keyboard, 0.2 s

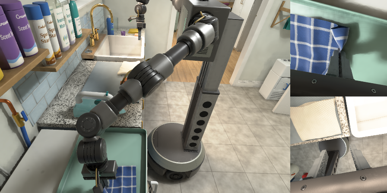R -23 454 1378, -1 99 -17, 1 17 99, 50. L -118 661 310, 10 100 0, -99 10 1, 3. Base. Camera 681, 3 61 80, 100 -5 0

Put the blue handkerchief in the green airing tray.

L> a1 z25
